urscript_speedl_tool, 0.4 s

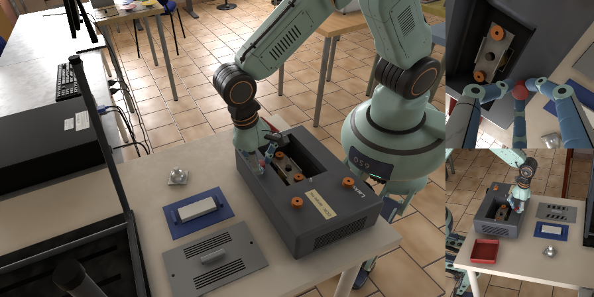R 51 546 568, 22 97 7, -90 23 -36, 20, tips 0 -18 146, 16 9 146, -17 9 146. Base. Camera 664, -6 65 76, 100 9 0

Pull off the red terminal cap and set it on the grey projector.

speedl(in_tool([0.000, 0.000, 0.000, 0.00, 0.00, 0.00]), a=5)
rq_move(202)
set_thumb([0.000, -0.018, 0.003])
set_index([0.020, 0.011, 0.005])
set_middle([-0.021, 0.011, 0.004])
set_base([0.000, 0.000, 0.000])
